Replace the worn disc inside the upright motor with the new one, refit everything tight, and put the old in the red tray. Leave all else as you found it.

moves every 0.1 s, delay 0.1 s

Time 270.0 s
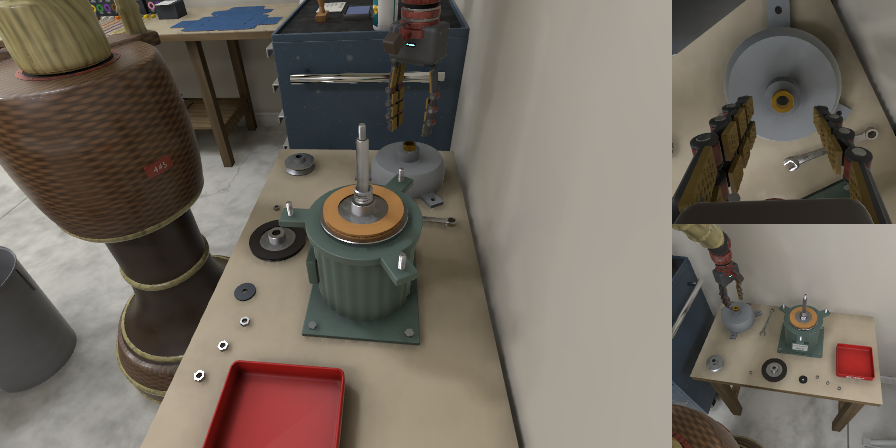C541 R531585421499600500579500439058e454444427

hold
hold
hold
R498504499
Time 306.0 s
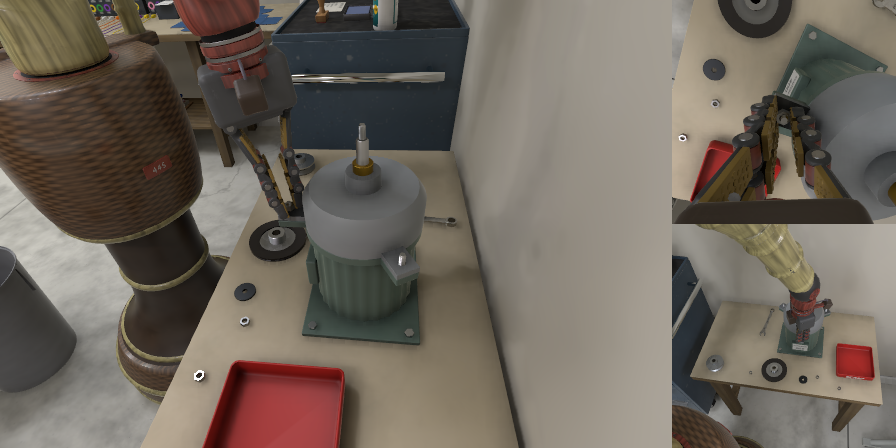C541 R477573349514599498596487524012e417421391

R498498500509558498500
R498498500509557499500
R498498500508555500500
R499499500508552502500
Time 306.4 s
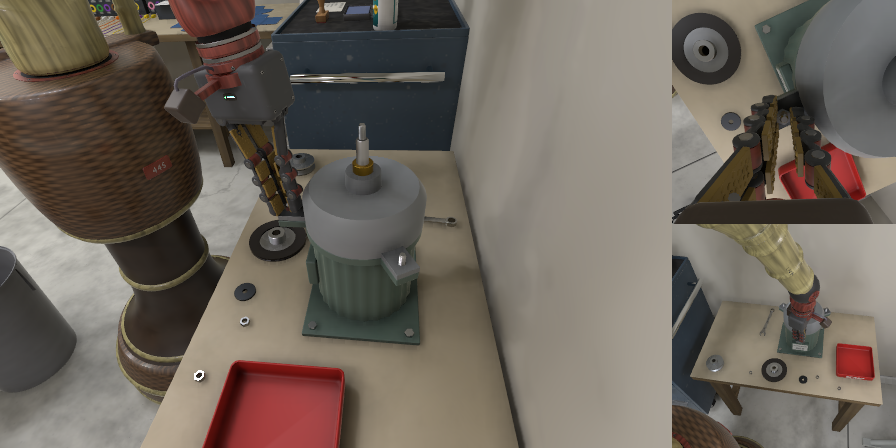C541 R477573349514599498582487444011e417421391

R499499500508552503500
R499499500507555503509
R499499500505543501500
R499499500503521500500
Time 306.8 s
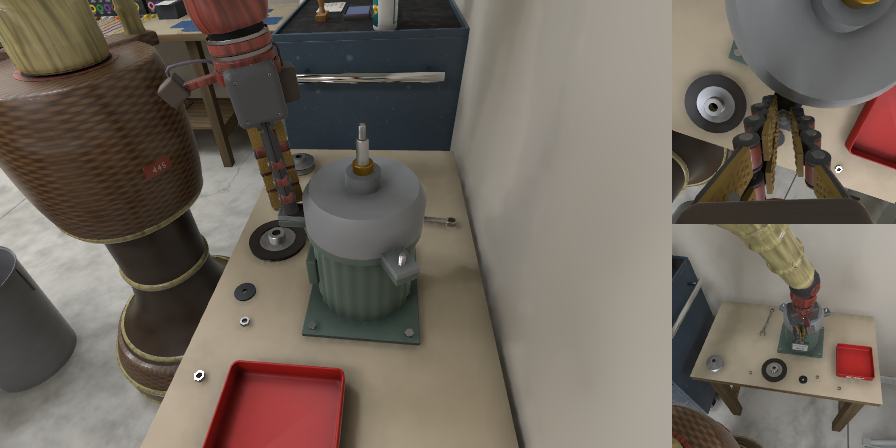C541 R477573349508600498521496402011e419421391

hold
Re506498494
R499498500
hold
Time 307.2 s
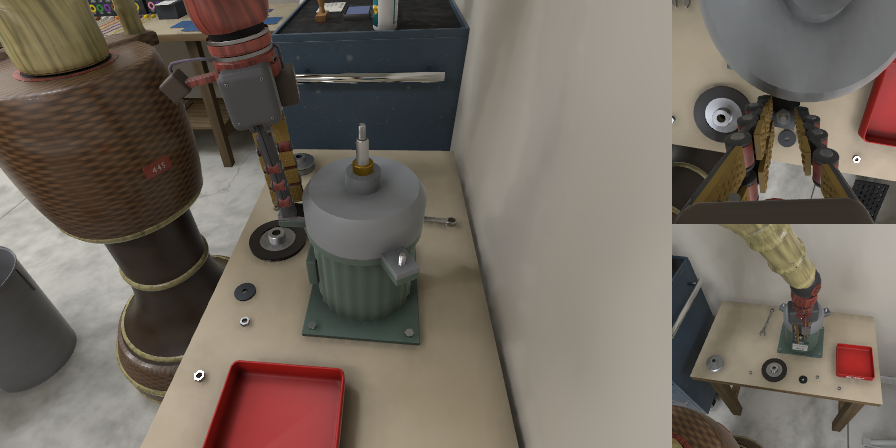C541 R477573349509600499511498401021e420421390

R499496500498486500500
R498492501496463500500
R497492501495447501500
R496495501495443501500
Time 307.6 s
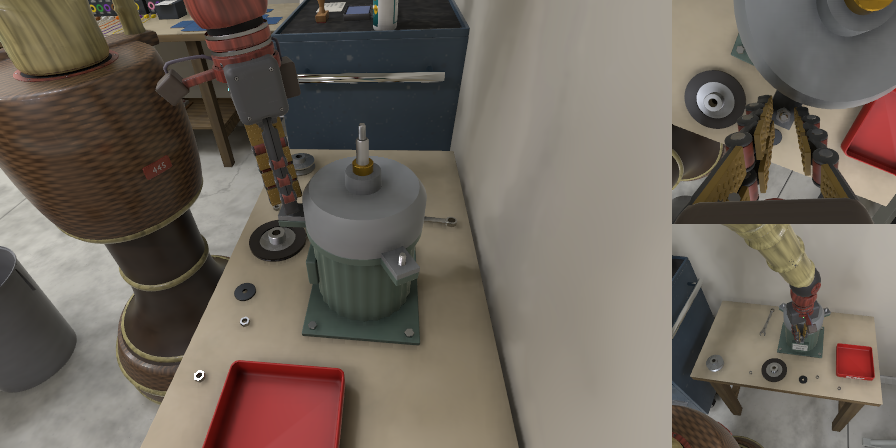C541 R477571349509600499543495410020e419420391

R497498500495443501500
R499498500495442501500
R500498500495442501500
R501498500495442500500
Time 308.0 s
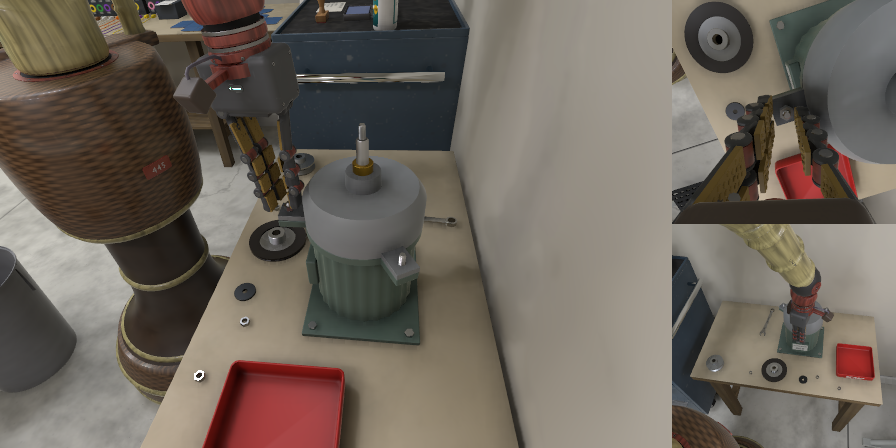C541 R476571349508600499596492472020e418420391

R501501500495442500500
R500505503495442501489
R498507505496457501500
R500502501497479500500
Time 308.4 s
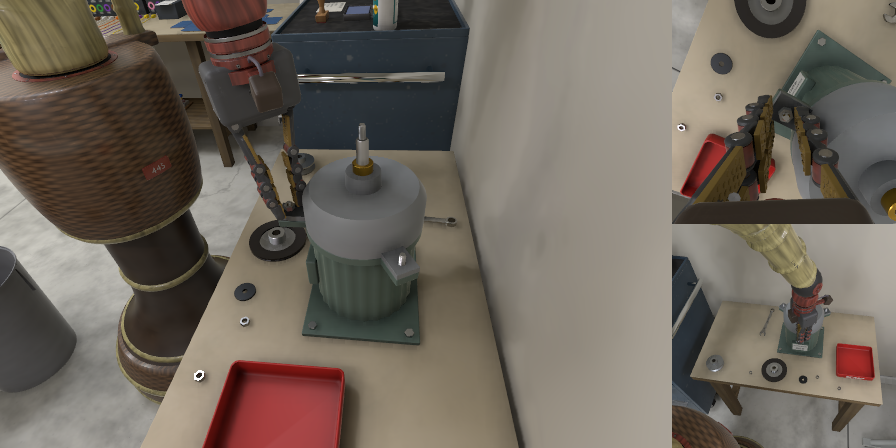C541 R477573349508600500586493551020e419421391

hold
hold
hold
hold
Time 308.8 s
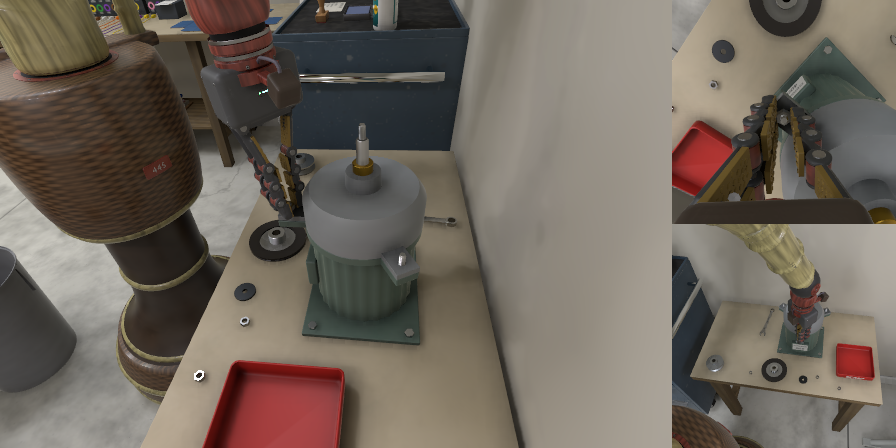C541 R477573349508600499580494559012e419422391

R499498500500500500497
R498498500500500500497
R498498500502515497500
R498498500504537494500
R497498500506552493500
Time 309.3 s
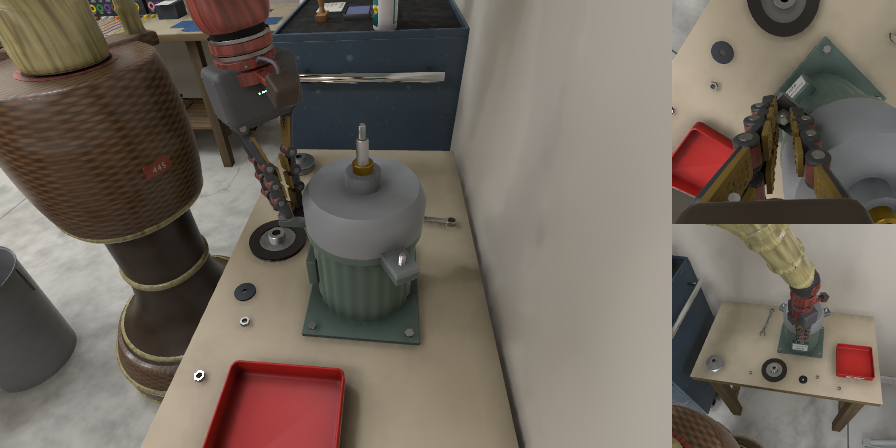C541 R477573349510600499584492553011e419421391

R498498500507557496500
R498498500508558498500
R498498500509558499500
R498498500509556500500
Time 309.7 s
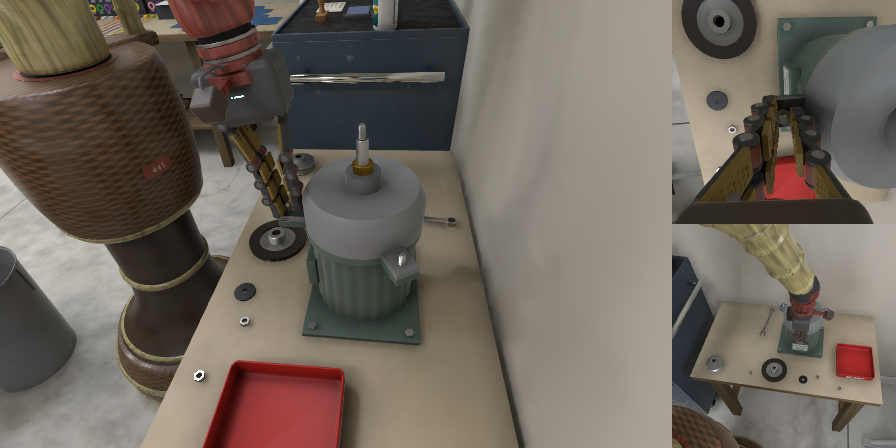C541 R477573349515599498596485478011e417420391

R499498500508553502500
R499499500508552503500
R499499500507554502500
R499499500506548501500
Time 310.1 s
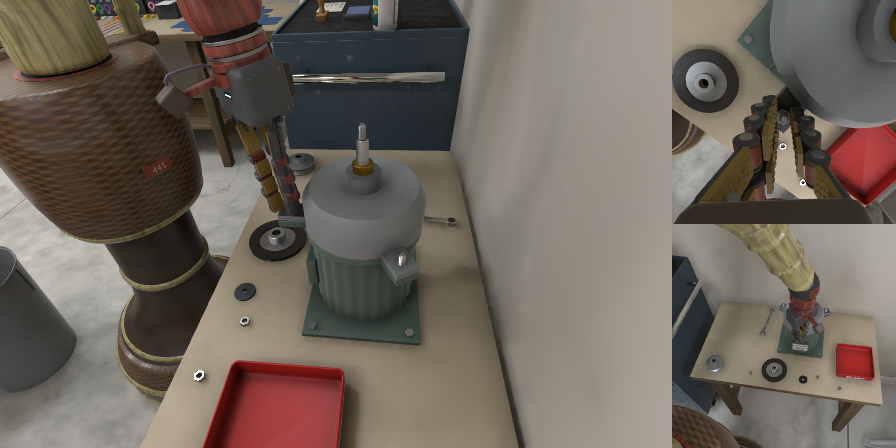C541 R477573349511599498552493415011e419420390

R499498500503528501500
hold
hold
hold
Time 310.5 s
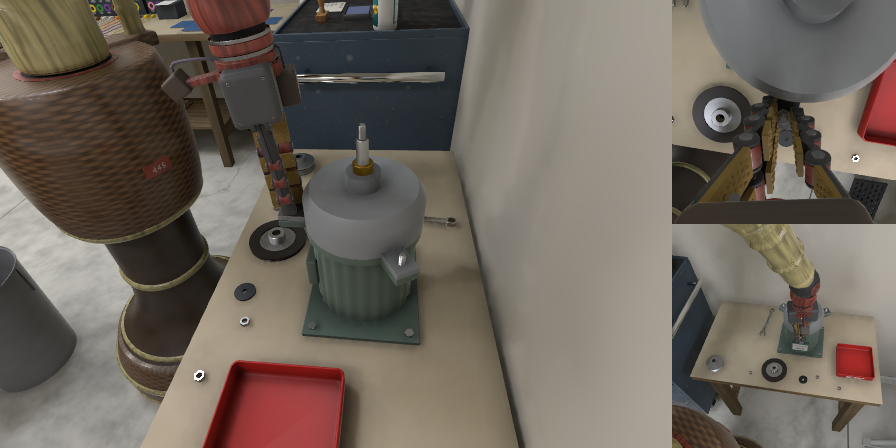C541 R477573349508600498511497401011e420421390

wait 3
R498498501
hold
hold
R498498501501500500509
hold
hold
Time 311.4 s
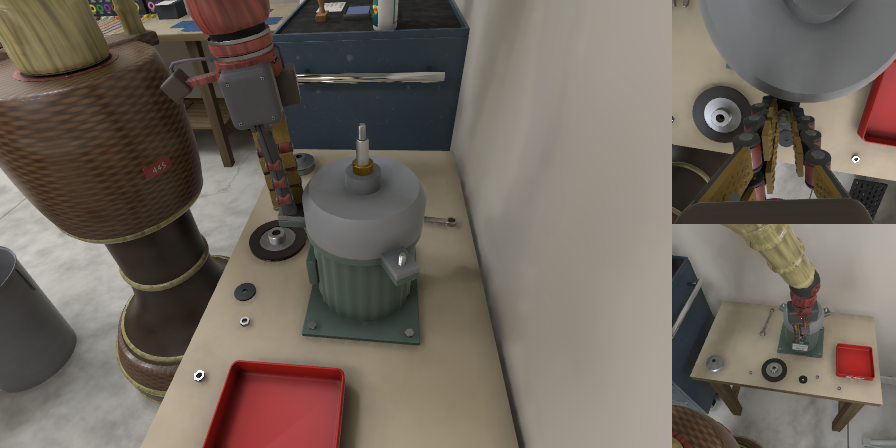C541 R477573349508600499511498401011e420421390

Re505498495
R499498500
hold
R500497499499491500500
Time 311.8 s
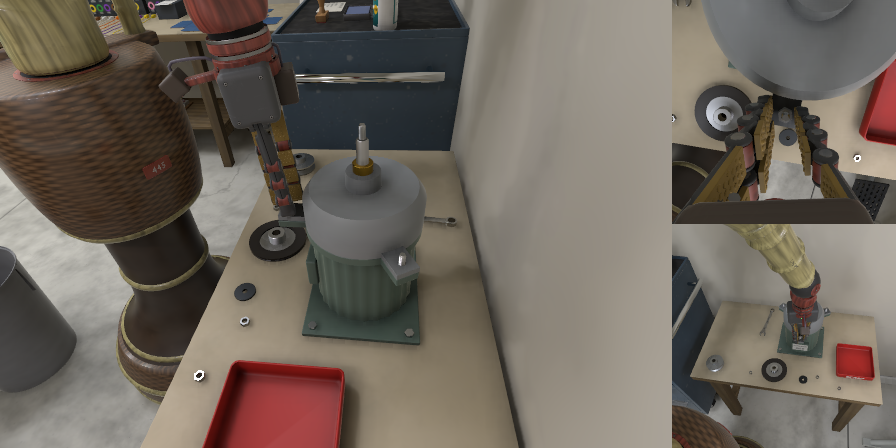C541 R477573349508600499511498401020e420420390

R499493500497470500500
R498491500495452500500
R496494501495444500500
R496497500495442501500
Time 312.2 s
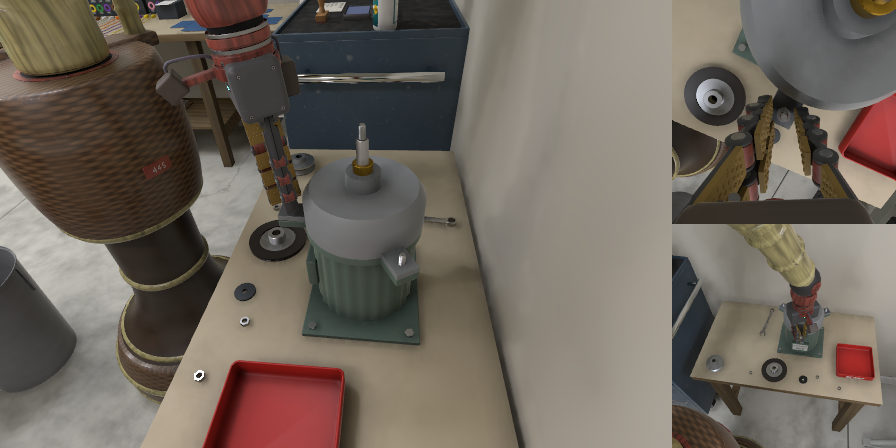C541 R477571349509600499547495412020e419419391

R498499500495442501500
R500499500495442501500
R501498500495442501500
R501499500494442500500
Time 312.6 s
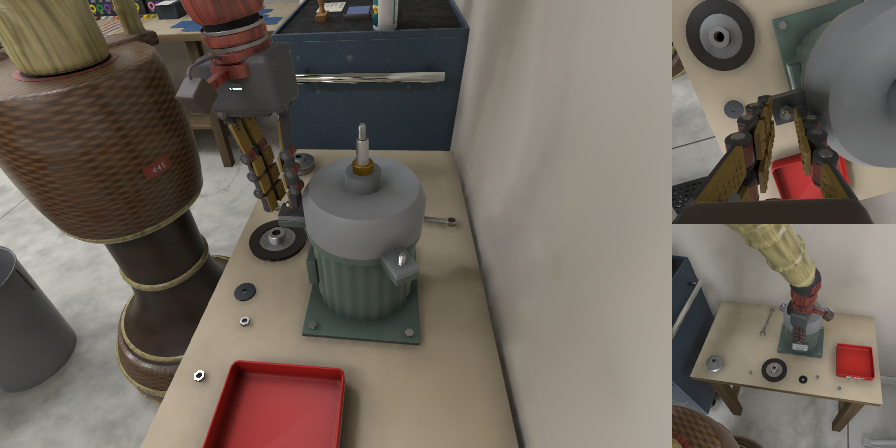C541 R476571349508600499597492476020e419420391

R500503502495442500500
R498506505496451501489
R500503502497472500500
hold
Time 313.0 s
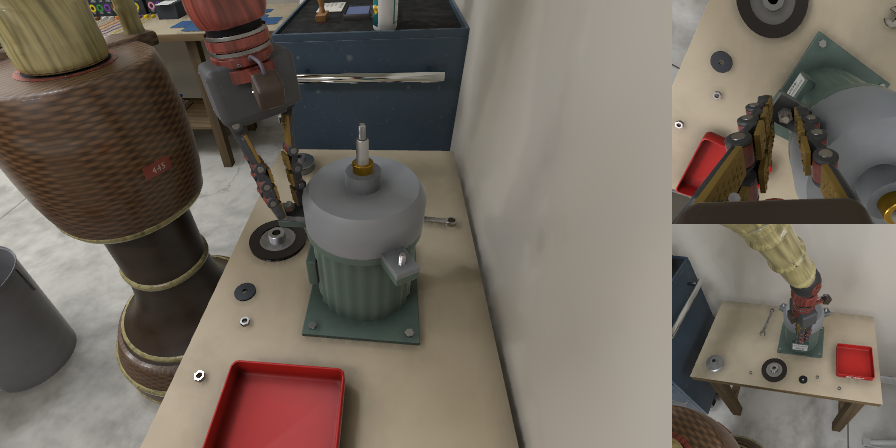C541 R477573349509600499585493553020e419421390

hold
hold
hold
hold
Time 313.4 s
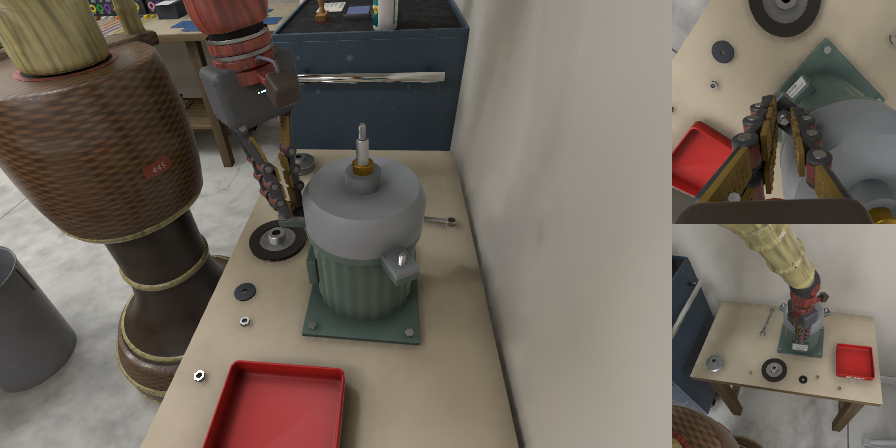C541 R477573349509600499580494559013e420421390

R499498499500500500496
R499498499501509499500
R498498500503530495500
R498498500505548493500
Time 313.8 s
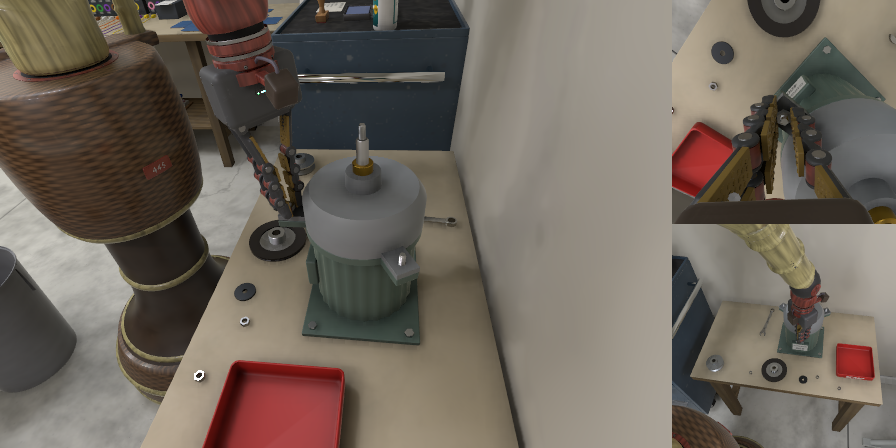C541 R477573349509600499583493556012e420421390

R498498500507556495500
R498498500509558498500
R498498500509558499500
R498499500508556499500
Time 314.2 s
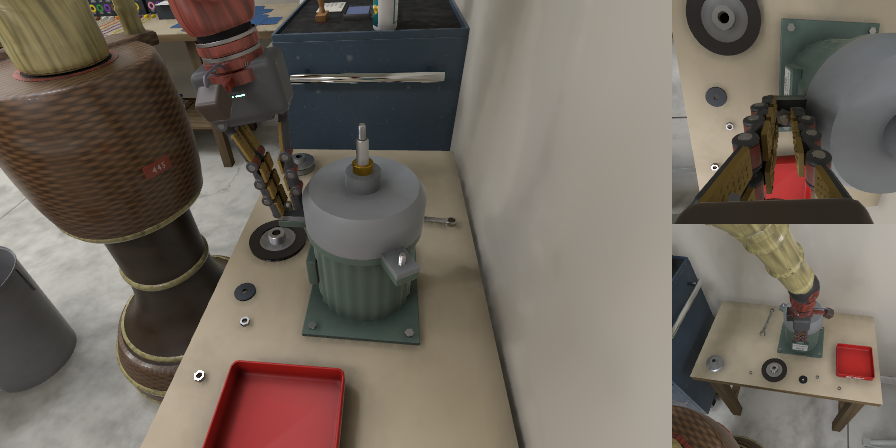C541 R477573349515599498598485484012e418420390

R499499500508553501500
R499499500508552503500
R499499500507554503500
R498499500506552502510
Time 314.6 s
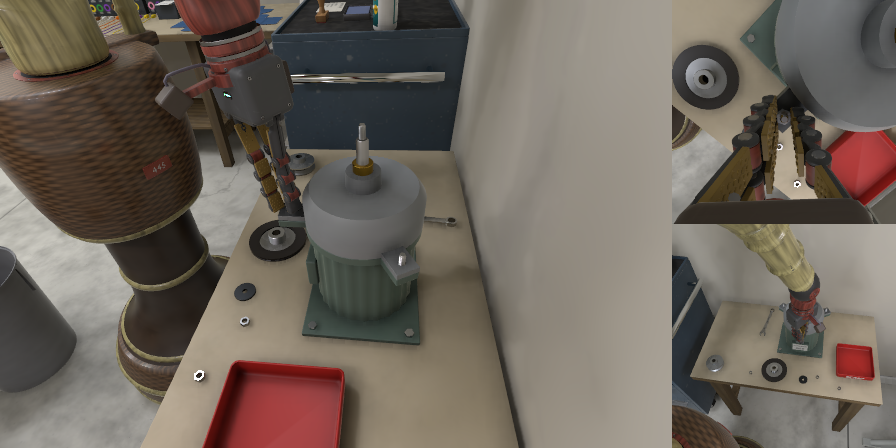C541 R477573349511599498557492418012e419420390

R498499500504534500508
R498499500502514500500
hold
hold
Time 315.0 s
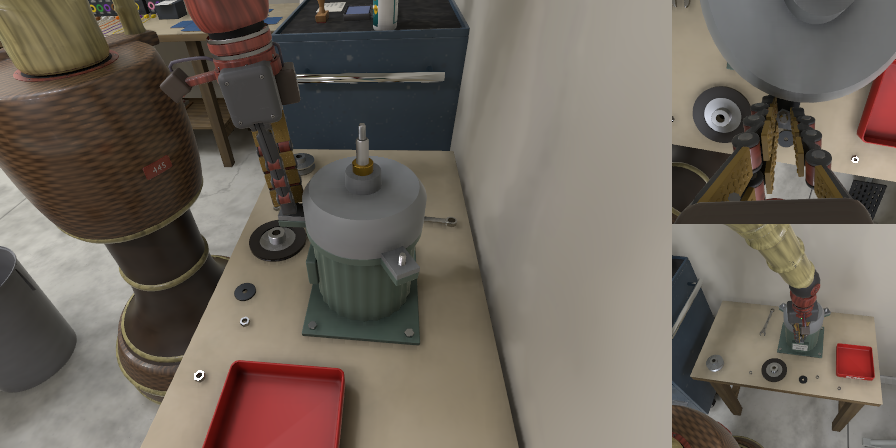C541 R477573349509600498511497401012e420420390

hold
R499498500500496500500
R499495500498477500500
R499492500496456500500
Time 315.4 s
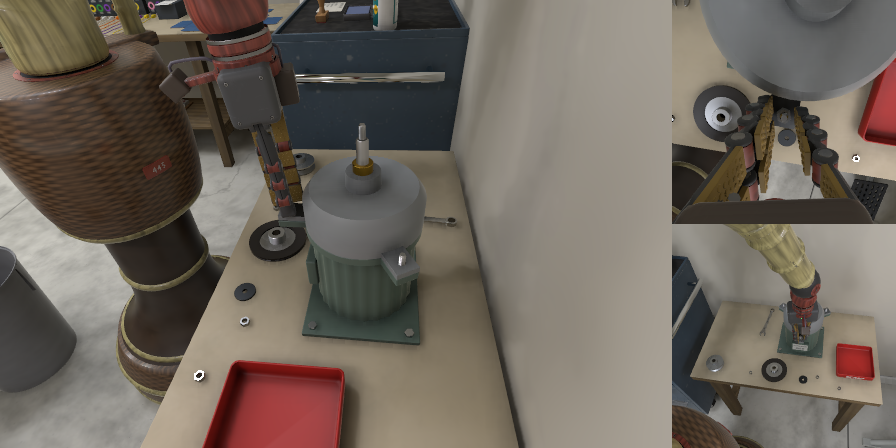C541 R477573349508600499512498401020e420420390

R498492500495444500500
R497495501495442501500
R497498500495442501500
R499499500494442501500
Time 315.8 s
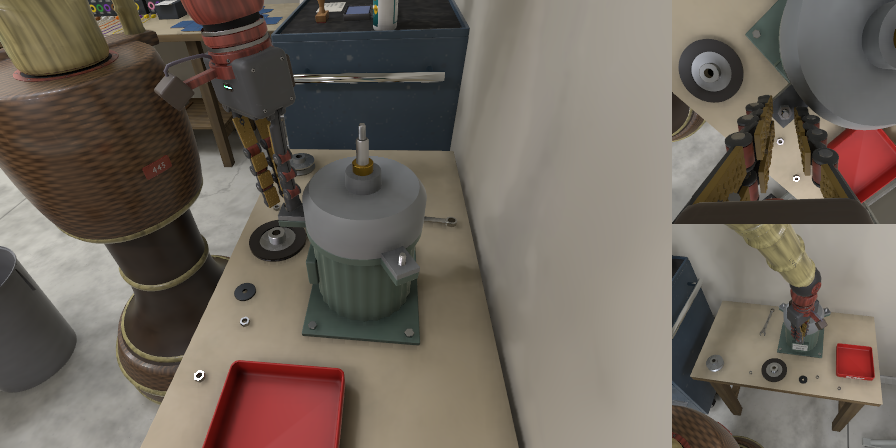C541 R476571349508600499581493442020e419419391

R500499500494442500500
R501499501495442501500
R500502501495443501500
R499506504495446501489
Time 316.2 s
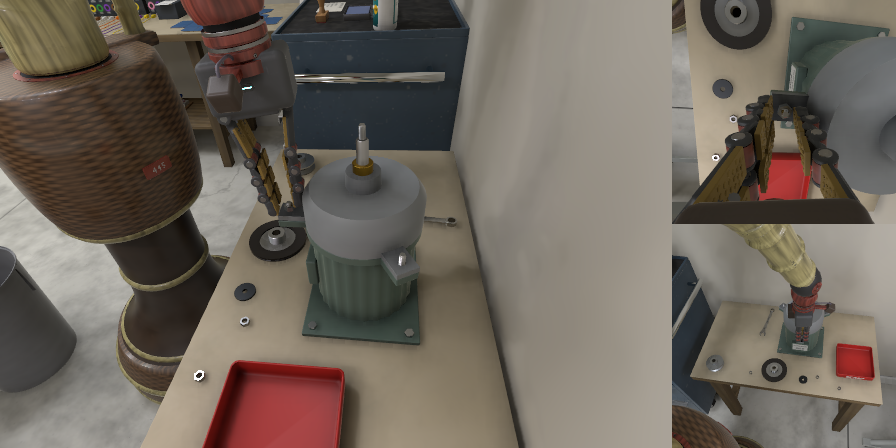C541 R477571348509600499599491511020e419420391

R500504501497465500500
R500500500499486500500
hold
hold
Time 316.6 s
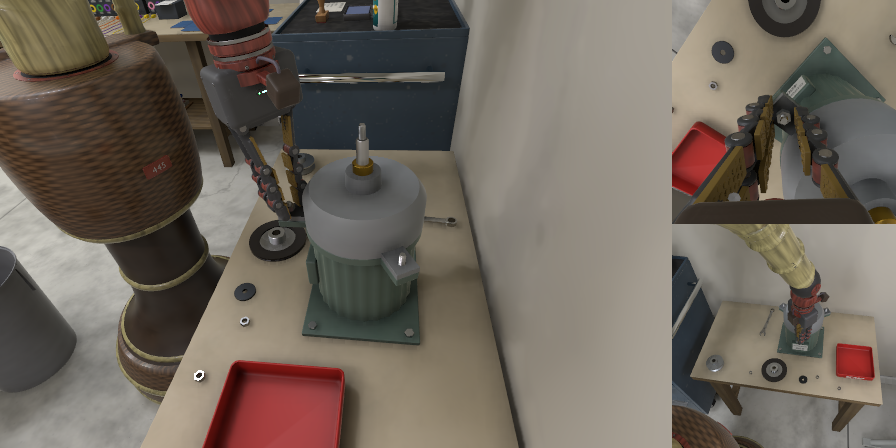C541 R477573349508600499580494559020e420421390

hold
hold
hold
R498498500500500500496
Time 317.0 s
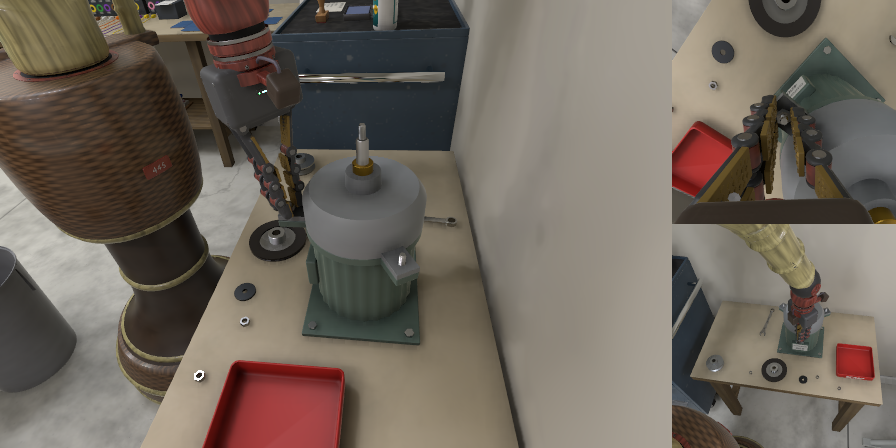C541 R477573349509600499580494559012e420421390

hold
R498498500500504499500
R498498500502523496500
R498498500505544493500
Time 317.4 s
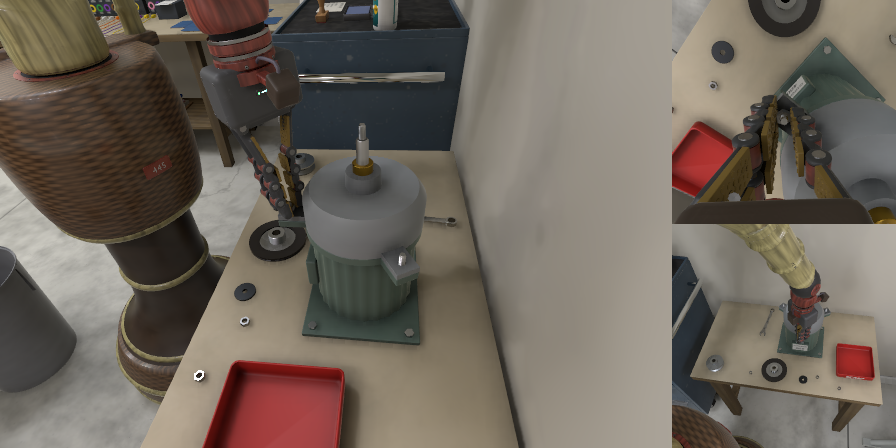C541 R477573349509600499583493555012e419421391

R498498500507555494500
R498498500508558497500
R498499500509558499500
R498499500509557499500
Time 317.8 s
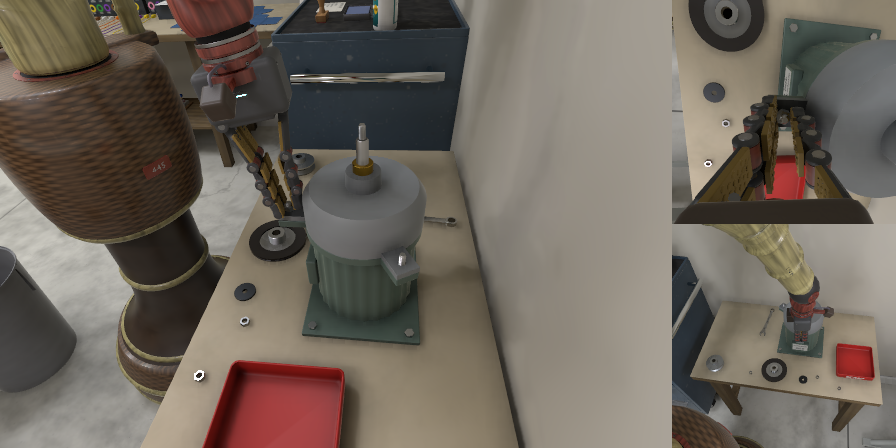C541 R477573349515599498598485490012e418420391

R498499500509554501500
R499499500508552503500
R499499500507553503500
R499499500507555502510
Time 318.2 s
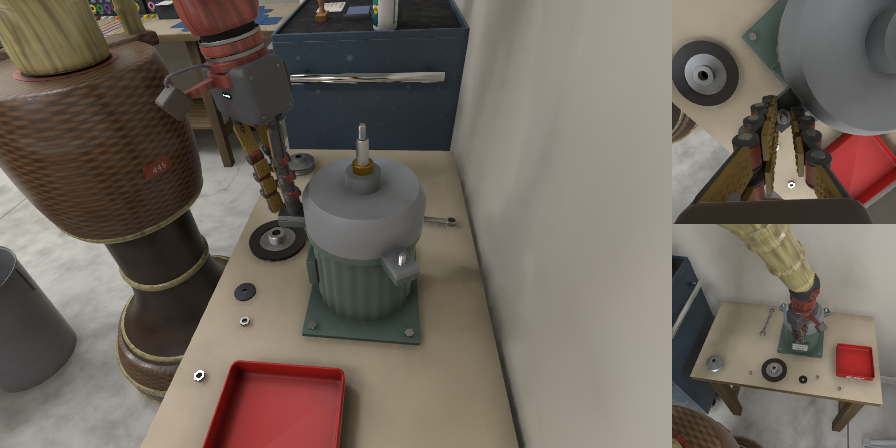C541 R477573349512599498562491422012e419420390

R498499500505540501508
R498499500503519500500
hold
R499499500500500500500
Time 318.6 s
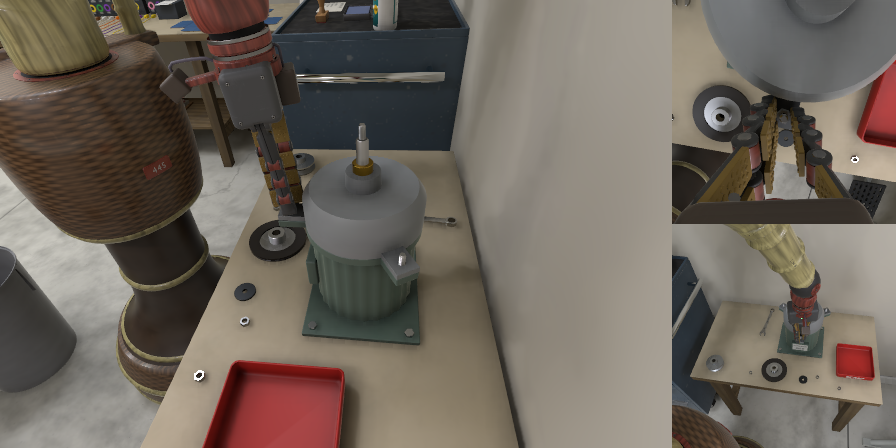C541 R477573349509600499511498401015e420420390

hold
R500498500500499500500
R499495500499483500500
R498492500496461500500
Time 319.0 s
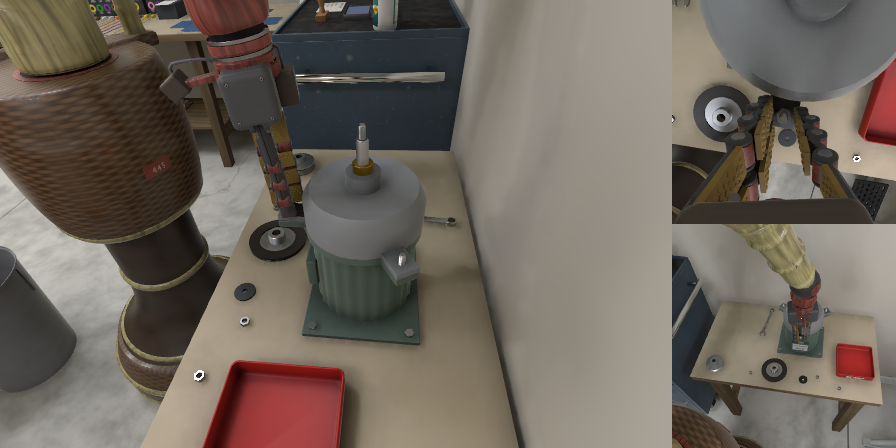C541 R477573349508600499511498401020e420421390

R497492500495447500500
R497495501495443501500
R498498500495442501500
R499499500495442501500
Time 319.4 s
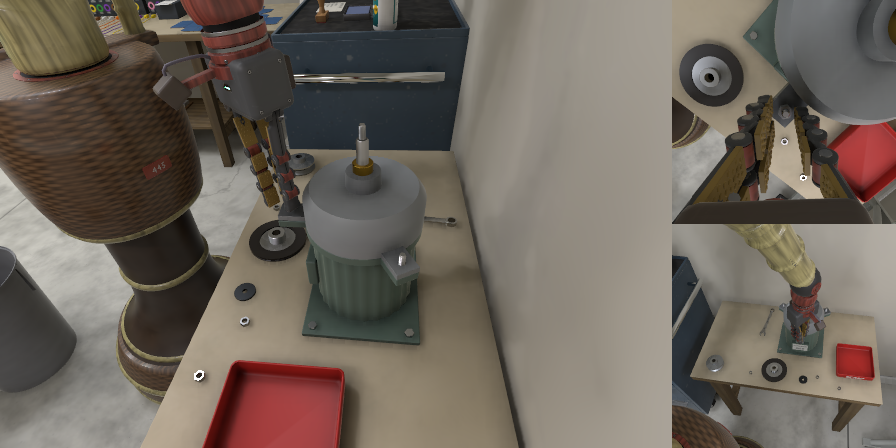C541 R476571349509600499570493429020e419420391

R499499500495442500500
R500499501494442500500
R500501501494442500500
R501504500495443501489
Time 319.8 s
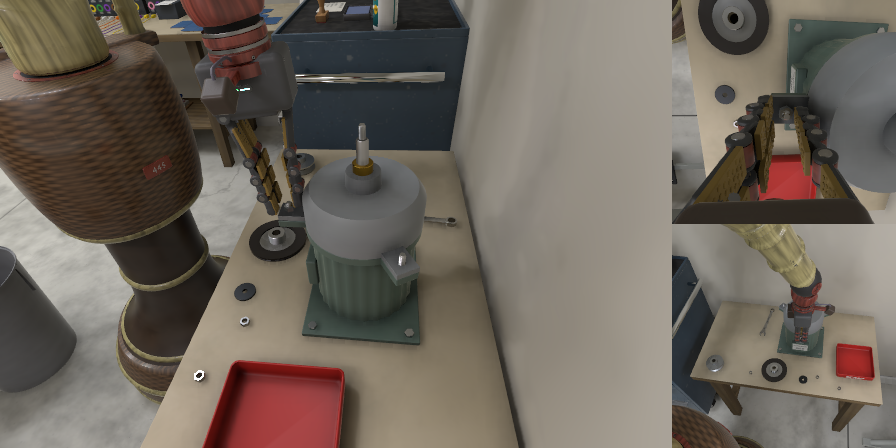C541 R476571349509600499599491505020e419420391

R500504499496459501500
R500502500498481500500
hold
hold
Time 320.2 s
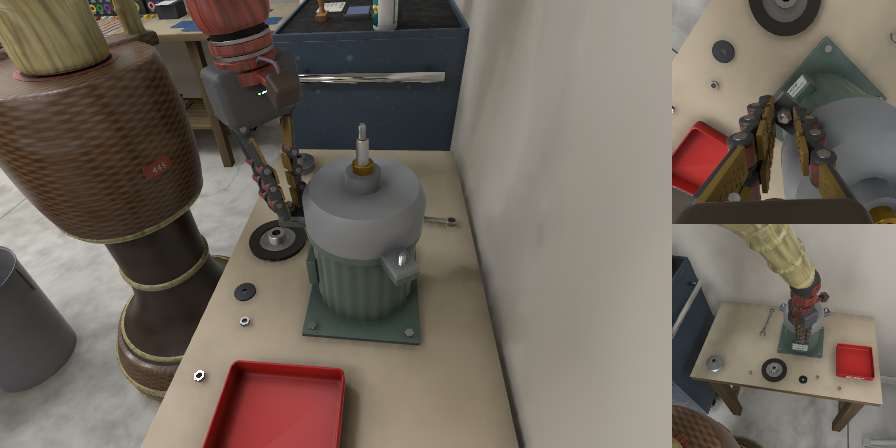C541 R477573349508600499580494559015e420421390

R498498500
hold
R498498500500500500497
R498498500500501500497
R497498500502517497497
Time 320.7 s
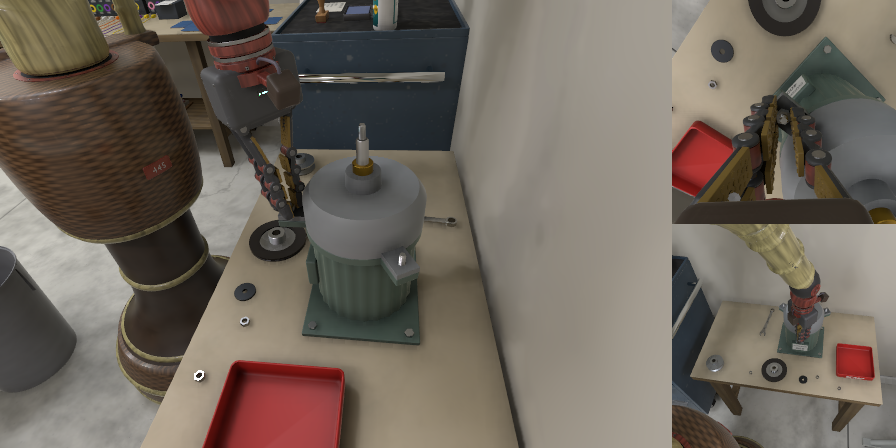C541 R477573349509600499580494559012e420421391

R497498500504539494497
R497497500506553494505
R497497500508557497500
R498498500509558498500
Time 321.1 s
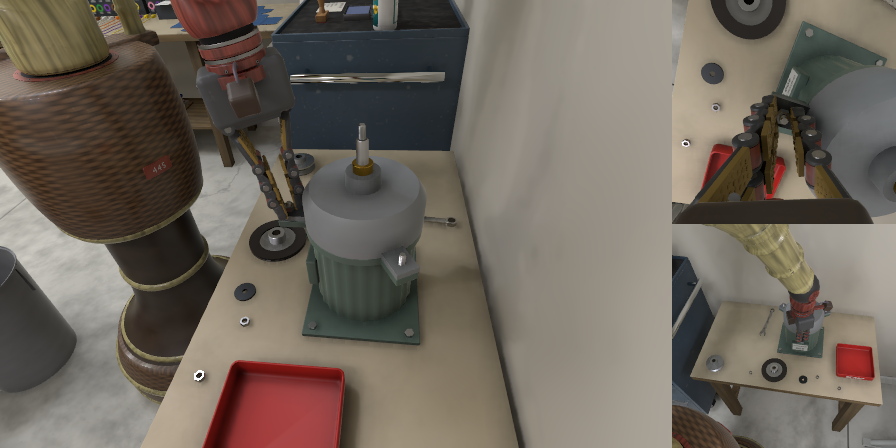C541 R477573349515599497599485507012e418420391

R498498500509558499500
R498498500509556500500
R498498500508553502500
R499498500508552503500
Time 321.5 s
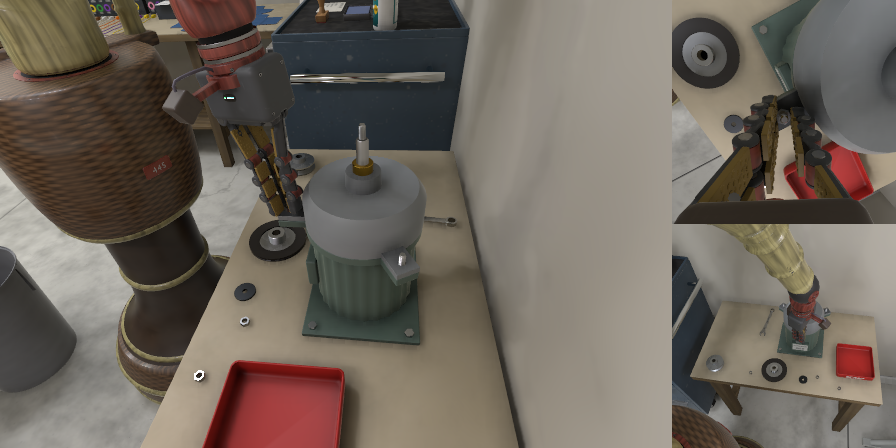C541 R477573349514599498578487439012e418420390

R499499501507554503500
R498499501506546501500
R498499501503526500500
hold
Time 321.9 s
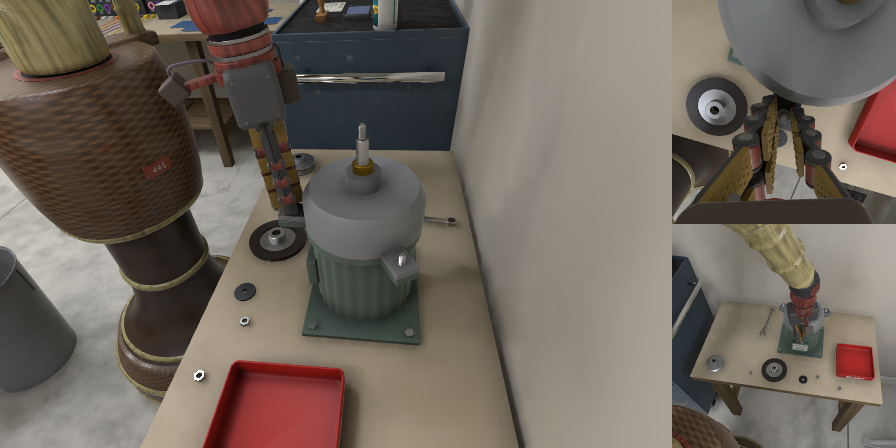C541 R477573349509600498518497402012e420421390

hold
hold
R498499501500499501510
R498499501500499500508
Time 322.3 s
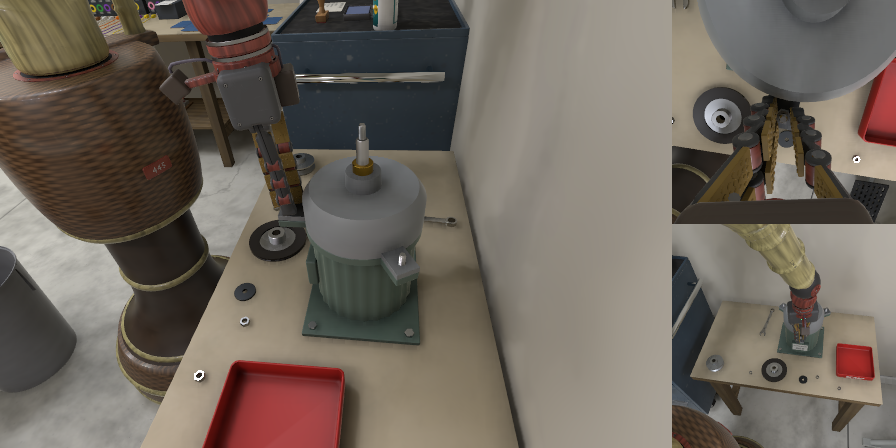C541 R477573349509600499510498401012e420421390

hold
hold
hold
R500498499
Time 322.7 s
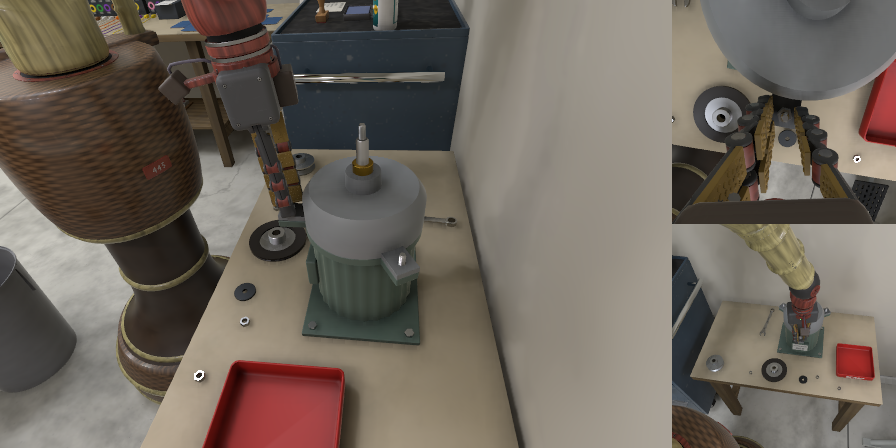C541 R477573349509600499511498401020e420421390

R500496499499490500500
R499493500497468501500
R498492501496450501500
R497494501495443501500
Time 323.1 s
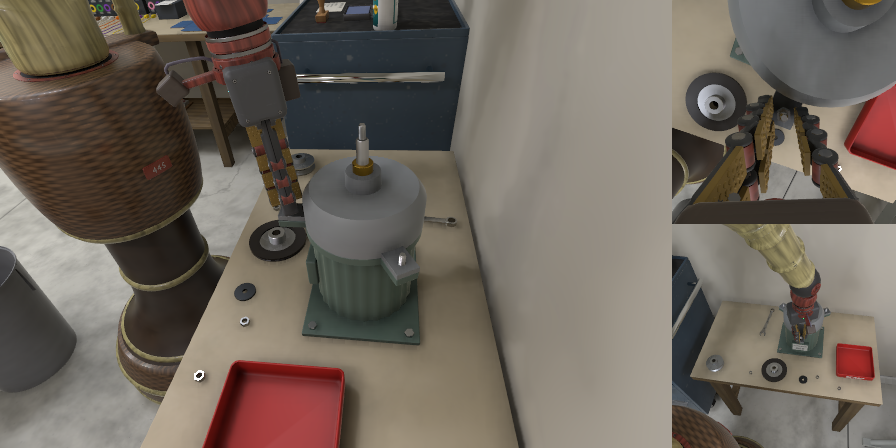C541 R477572349508600499540495408020e420420390

R496497500495442501500
R497499500495442501500
R499499500495442500500
R501499500495442500500
